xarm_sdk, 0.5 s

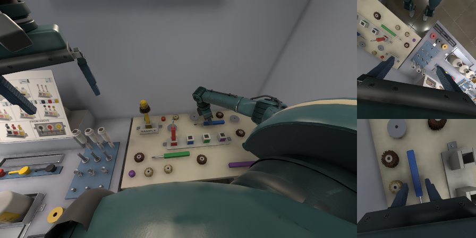R 454 -478 41, -17 -35 -92, -90 43 0, 44. L 414 49 448, 0 0 -100, 0 100 0, 110. Base. Head -31 47. Camera 97 -42 621, 58 -35 -73, -52 -85 0
right.set_servo_cartesian([454.1, -477.7, 40.7, 179.8, -22.8, -115.4])
right.set_gripper_position(340)
left.set_servo_cartesian([413.7, 49.2, 448.4, -180.0, 0.0, 180.0])
left.set_gripper_position(850)
base.move(0.0, 0.0, 0.0)
head.move(-31.4, 47.1)

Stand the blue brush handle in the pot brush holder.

right.set_servo_cartesian([452.2, -482.3, 17.4, 180.0, -22.7, -115.3])
left.set_servo_cartesian([413.7, 49.3, 448.4, -180.0, 0.0, 180.0])
base.move(-0.2, 0.0, 0.0)
